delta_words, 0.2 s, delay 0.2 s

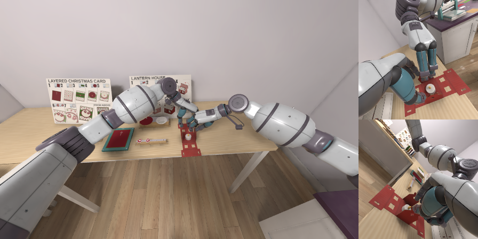R 86 477 468, -33 91 23, -94 -31 -12, 14, tips 22 41 153, 29 75 154, 6 76 155. L 55 482 509, 1 99 -15, -99 -1 -14, 59, tips 21 -18 153, 30 -98 155, 6 -98 154. Base. Head -3 41. Camera 576, 0 66 75, 100 0 0

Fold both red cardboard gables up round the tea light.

R down 1 away 1 tipaway 0 open 2t500498500i500500501m500500500 L down 3 cw 1 tipleft 1 open 1t500501501i500500500m500500500 B500500500
